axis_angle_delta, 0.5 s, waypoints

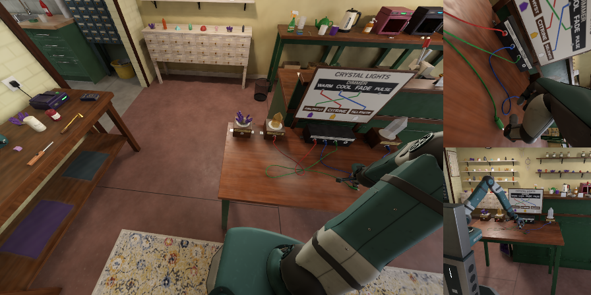R 512 -343 888, -1 -40 -92, 98 -18 7, 14, tips 18 27 106, 17 68 108, 6 44 74. Base. Camera 13 192 1577, 60 16 -78, 25 -97 0

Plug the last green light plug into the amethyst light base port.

position: -0.3 -2.0 -0.1; rotation: -0.53 -0.28 -0.80 0.3; gripper: 1.4; thumb: 0.0 0.0 0.0; index: 0.0 0.0 0.0; middle: 0.0 0.0 -0.1
base: 0.0 0.0 0.0
